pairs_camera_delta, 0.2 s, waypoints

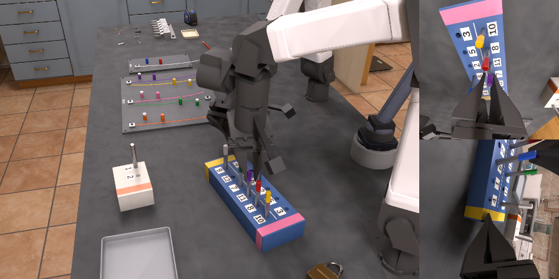R 62 26 869, -35 88 -34, -24 -43 -87, 0. L 76 67 726, 1 74 67, -100 6 -5, 15. Camera 555, -2 -83 -56

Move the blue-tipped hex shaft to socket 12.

R: position x=+0 y=+0 z=+0 | L: position x=+2 y=-13 z=-9 rotation rx=-0.3 ry=+0.7 rz=-0.1
